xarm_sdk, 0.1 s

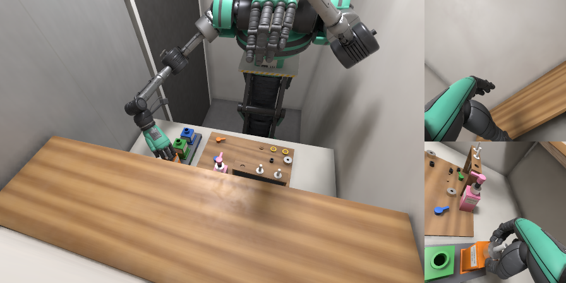R 572 -318 163, 0 0 -100, 56 83 0, 32, tips 15 24 124, 24 70 125, 6 71 125, -10 40 66, -21 39 59. L 584 2 624, 49 0 -87, -87 0 -49, 96, tips 15 12 123, 21 -106 124, 4 -106 125, -13 -107 122, -28 -104 102. Base. Camera 980 46 855, -57 -23 -78, -28 96 -8
right.set_servo_cartesian([572.2, -318.1, 163.5, -180.0, -0.3, 146.3])
right.set_gripper_position(281)
right.move_thumb(15.1, 23.5, 124.1)
right.move_index(23.6, 70.0, 125.1)
right.move_middle(6.0, 70.5, 125.0)
right.move_ring(-9.7, 40.0, 65.7)
right.move_little(-21.2, 39.0, 59.0)
left.set_servo_cartesian([583.8, 2.4, 623.7, -150.4, 0.0, -89.8])
left.set_gripper_position(850)
left.move_thumb(15.1, 12.0, 123.1)
left.move_index(21.1, -105.7, 124.2)
left.move_middle(4.0, -106.2, 125.3)
left.move_ring(-12.5, -106.9, 121.5)
left.move_little(-28.1, -104.4, 102.2)
base.move(0.0, 0.0, 0.0)

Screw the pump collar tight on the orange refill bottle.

right.set_servo_cartesian([571.1, -318.9, 161.1, -179.5, -0.1, 124.3])
right.set_gripper_position(130)
right.move_thumb(16.1, 36.5, 121.1)
right.move_index(22.5, 65.1, 124.3)
right.move_middle(6.0, 65.5, 123.0)
right.move_ring(-9.7, 39.8, 62.9)
right.move_little(-20.2, 39.0, 56.0)
left.set_servo_cartesian([582.3, 1.6, 624.3, -150.3, 0.0, -89.8])
